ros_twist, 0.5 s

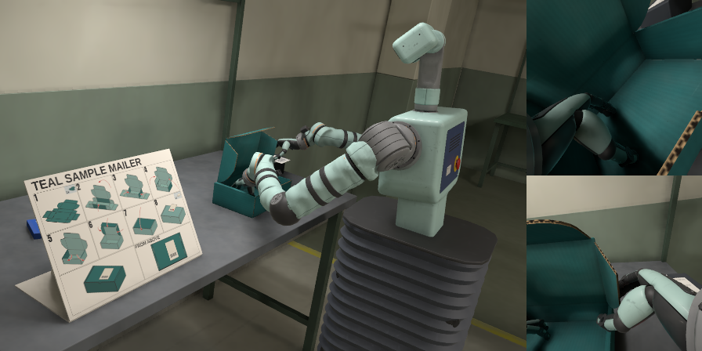R 582 -143 920, 24 72 -64, 95 -32 0, 37, tips 13 15 104, 17 66 105, 4 63 105. L 558 47 794, -3 -15 -99, -97 23 -1, 70, tips 13 1 104, 18 -81 106, 4 -84 103. Base. Camera -280 1414 1441, 47 -82 -32, -84 -53 14

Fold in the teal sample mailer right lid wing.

right_twist: {linear: {x: -0.006, y: 0.043, z: 0.007}, angular: {x: -0.03, y: 0.01, z: -0.24}}
right_gripper: {position: 0.034}
right_thumb: {thumb_x: 0.000, thumb_y: 0.000, thumb_z: 0.000}
right_index: {index_x: 0.000, index_y: -0.006, index_z: 0.001}
right_middle: {middle_x: 0.000, middle_y: 0.002, middle_z: 0.000}
left_twist: {linear: {x: 0.000, y: 0.000, z: 0.000}, angular: {x: 0.00, y: 0.00, z: 0.00}}
left_gripper: {position: 0.069}
left_thumb: {thumb_x: 0.000, thumb_y: 0.000, thumb_z: 0.000}
left_index: {index_x: 0.000, index_y: 0.000, index_z: 0.000}
left_middle: {middle_x: 0.000, middle_y: 0.000, middle_z: 0.000}
cmd_vel: {linear: {x: 0.000, y: 0.000}, angular: {z: 0.000}}
